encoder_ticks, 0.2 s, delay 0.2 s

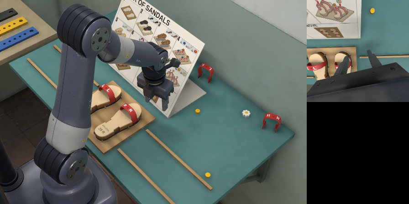R joints -9 27 104 1 44 -6, 450 66 111, 9 3 -100, 25 -97 -1, 57. Torso joints 481. Base. Camera -180 -645 1176, 44 50 -75, 76 -65 0
1946,2355,3226,2063,2551,1975,57,481,0,0,2048

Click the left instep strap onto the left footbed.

2131,2433,3129,2344,2476,1330,53,481,0,0,2048
